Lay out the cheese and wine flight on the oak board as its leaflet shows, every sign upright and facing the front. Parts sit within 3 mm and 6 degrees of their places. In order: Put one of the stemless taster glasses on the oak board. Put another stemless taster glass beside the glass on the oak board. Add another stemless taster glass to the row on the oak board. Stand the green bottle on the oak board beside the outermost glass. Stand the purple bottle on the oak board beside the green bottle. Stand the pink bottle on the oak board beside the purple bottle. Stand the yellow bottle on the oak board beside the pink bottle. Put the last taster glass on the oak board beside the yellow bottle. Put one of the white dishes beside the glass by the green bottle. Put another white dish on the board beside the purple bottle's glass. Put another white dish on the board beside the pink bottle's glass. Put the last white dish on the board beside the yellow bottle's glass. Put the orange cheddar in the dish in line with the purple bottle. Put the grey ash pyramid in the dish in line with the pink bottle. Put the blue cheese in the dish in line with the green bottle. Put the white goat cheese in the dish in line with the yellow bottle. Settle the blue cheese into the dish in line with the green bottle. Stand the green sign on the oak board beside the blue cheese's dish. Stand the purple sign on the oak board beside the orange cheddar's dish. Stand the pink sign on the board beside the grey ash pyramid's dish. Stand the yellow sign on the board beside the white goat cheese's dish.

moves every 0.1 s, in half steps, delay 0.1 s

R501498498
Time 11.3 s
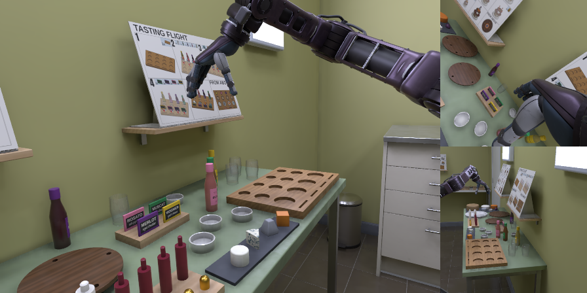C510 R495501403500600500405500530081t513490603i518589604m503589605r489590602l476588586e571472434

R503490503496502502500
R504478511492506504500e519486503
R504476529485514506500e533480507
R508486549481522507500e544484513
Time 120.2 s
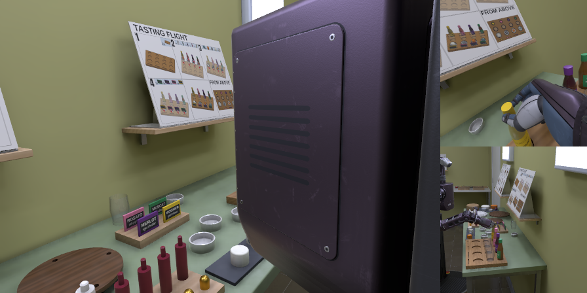C510 R516547461414549491489499599007t516525604i513553605m505538553r491536547l481535543e593550391

Rt500528488
R496506498
R498502499495500497500
R496498503493500496500
R497500505488500496500
R495500509487500498500
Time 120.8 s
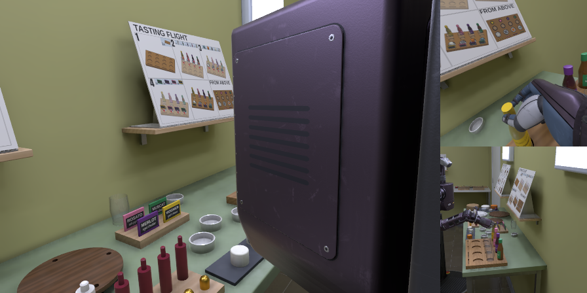C510 R516547462414550489489502599007t514525604i513553605m505538553r491536547l481535543e593549392

R495498509486500497500
R495496506488500496500
R495494504492500498500
R497490501496500500500
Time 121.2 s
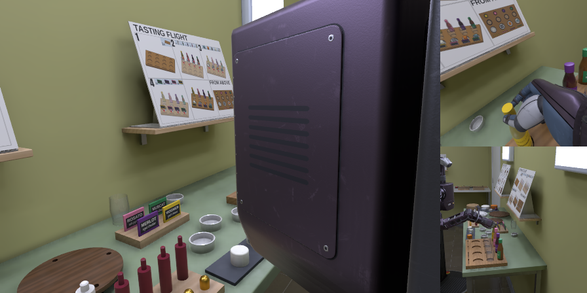C510 R515547463415550485489511599007t512525604i513553605m505538553r491536547l481535543e590547395

R500486500
R501484498
R499486497
R499490497
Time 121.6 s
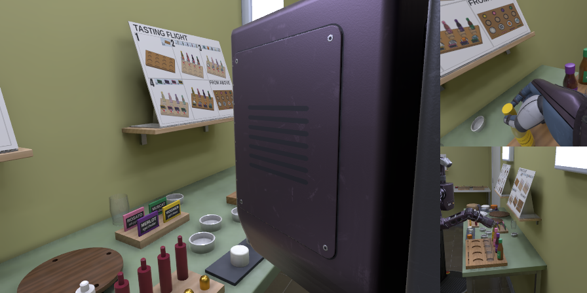C510 R515545464415550484489513599007t511525604i513553605m505538553r491536547l481535543e590546395

R499492497
hold
hold
hold
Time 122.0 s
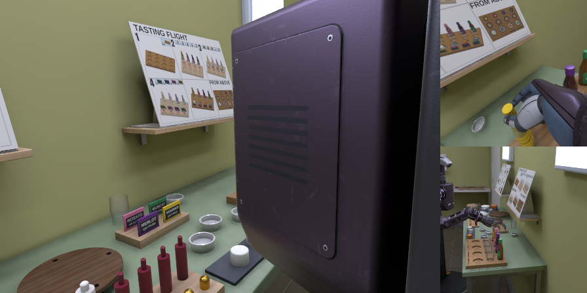C510 R515544464415550484489513599007t511525604i513553605m505538553r491536547l481535543e590546396

Rt505528488
hold
hold
hold
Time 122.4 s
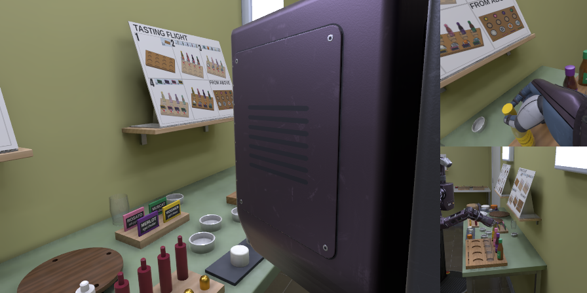C510 R515544464415550484489512599007t511525604i513553605m505538553r491536547l481535543e590546396

hold
hold
R498500495
R498502495t506528487
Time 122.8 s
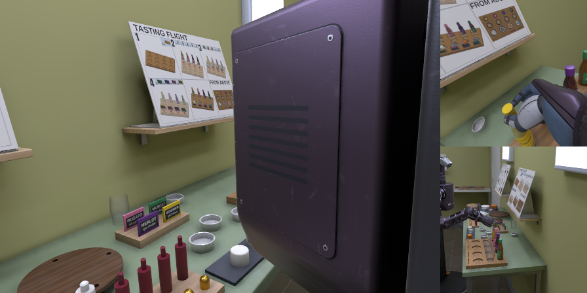C510 R515544464415550484489512599007t511525604i513553605m505538553r491536547l481535543e590546396

R499504493
R499504493
R497506492
R497506496
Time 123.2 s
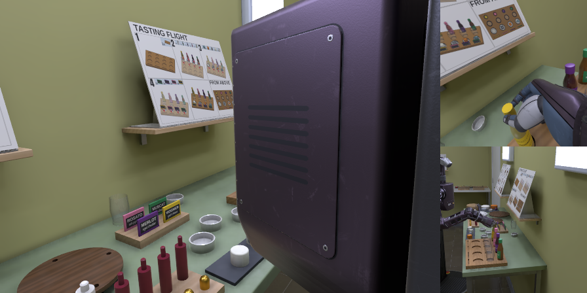C510 R515545463415550484489512599007t513525604i513553605m505538553r491536547l481535543e591546395

R496506498
R496506500
R496506500
R499504497504500500500
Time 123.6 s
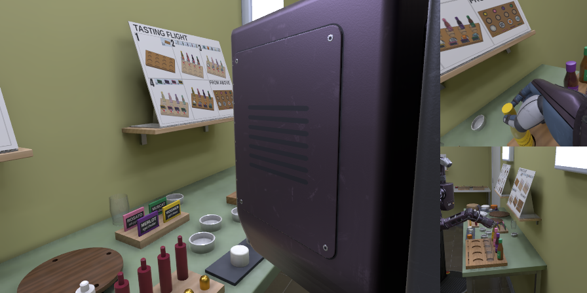C510 R514547463415550484489512599007t513525604i513553605m505538553r491536547l481535543e590547395

R501504494506500501500
R503506490511500501500
R503506490511500501500
R501508489511500501500
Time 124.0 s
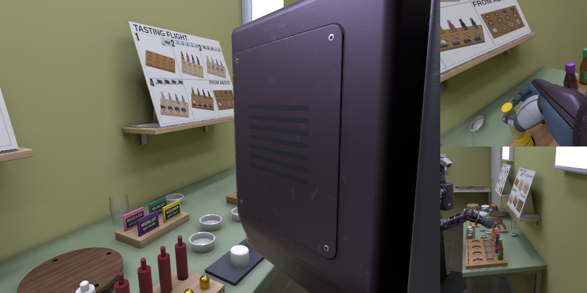C510 R515547462414550487489506599007t515526604i513553605m505538553r491536547l481535543e592548393

R501510489509500500500
R500510491507500499500
R498510495504500500500
R497510496t501527488
